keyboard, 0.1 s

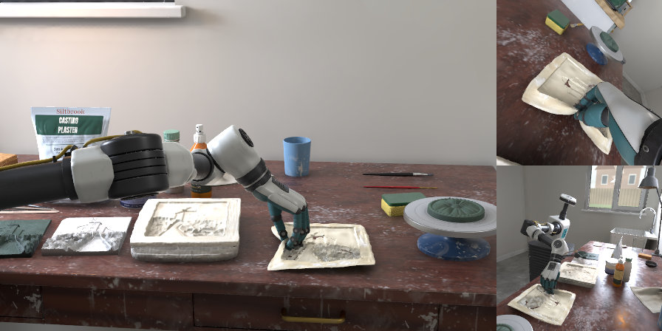R 70 586 1423, 0 100 0, 100 0 -1, 0, tips 12 45 124, 17 59 125, 4 56 125, -12 51 122, -28 53 109. Camera 601, 0 29 96, 100 1 0

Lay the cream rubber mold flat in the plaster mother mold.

> r9 w1
